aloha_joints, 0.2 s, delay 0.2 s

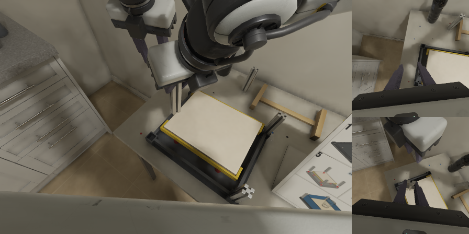R joints 113 22 -93 124 -100 76 -101, 408 21 1067, 47 24 -85, 46 -89 0, 24. L joints 113 27 -102 96 -83 76 -127, 526 79 1048, 28 -8 -96, -26 -96 0, 50. Torso joints 374. Base. Head 3 56. Camera 141 4 1330, 56 3 -83, 5 -100 0
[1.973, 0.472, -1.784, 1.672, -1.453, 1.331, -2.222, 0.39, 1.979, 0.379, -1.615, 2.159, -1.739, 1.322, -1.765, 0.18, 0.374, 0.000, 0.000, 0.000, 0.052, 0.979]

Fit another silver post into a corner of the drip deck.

[1.972, 0.471, -1.785, 1.673, -1.455, 1.329, -2.221, 0.39, 1.895, 0.181, -1.635, 2.177, -1.837, 1.171, -1.882, 0.00, 0.374, 0.000, 0.000, 0.000, 0.051, 0.978]
